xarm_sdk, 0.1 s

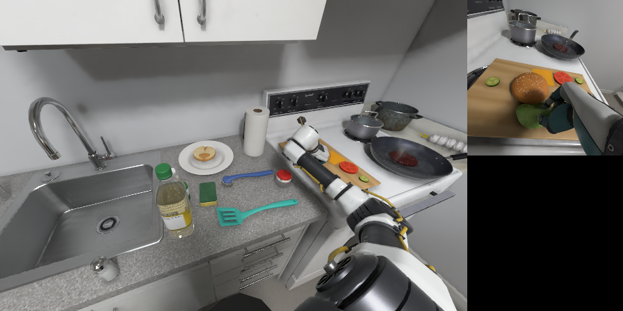R 388 -685 56, 32 -20 -93, -51 -86 1, 0, tips 15 35 124, 16 57 125, 6 44 72, -10 41 64, -21 39 57. Base. Head -33 37. Camera 79 -54 552, 65 -43 -63, -54 -84 1
arm.set_servo_cartesian([388.1, -684.6, 55.5, 179.6, -22.2, -30.5])
arm.set_gripper_position(0)
arm.move_thumb(15.0, 35.5, 123.8)
arm.move_index(16.2, 56.8, 124.8)
arm.move_middle(6.3, 43.7, 71.9)
arm.move_ring(-10.0, 40.5, 63.7)
arm.move_little(-21.4, 39.2, 57.5)
base.move(0.0, 0.0, 0.0)
head.move(-33.0, 37.0)

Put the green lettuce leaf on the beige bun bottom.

arm.set_servo_cartesian([387.4, -679.7, 63.6, 179.7, -22.0, -30.5])
arm.move_thumb(14.9, 35.7, 123.8)
arm.move_index(16.2, 56.2, 125.1)
arm.move_middle(6.2, 43.7, 71.9)
arm.move_ring(-10.1, 40.5, 64.4)
arm.move_little(-20.9, 39.3, 57.5)
base.move(0.1, 0.0, 0.0)
